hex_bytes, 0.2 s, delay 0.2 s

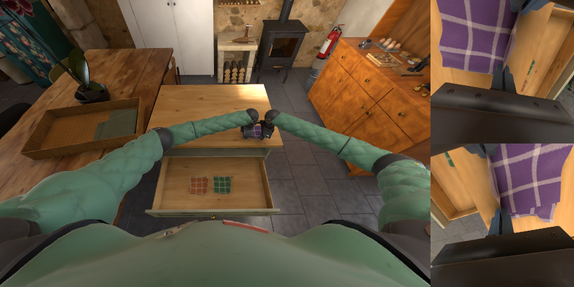R 312 803 599, -3 100 6, 6 -5 100, 3. L 206 805 607, 4 100 5, -6 5 -100, 3. Base. Head 0 55. Camera 1600, 0 82 57, 100 0 0

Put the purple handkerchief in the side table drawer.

8058047BE800800800FFC8017FC7BA800800800FFF800800800800800
